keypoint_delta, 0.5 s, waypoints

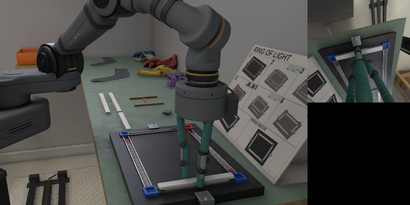R 91 336 561, 0 100 0, -70 -1 -71, 27. Base. Camera 381, 0 30 95, 100 0 0

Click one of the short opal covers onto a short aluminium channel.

R500513501495499493506499505 B500500500
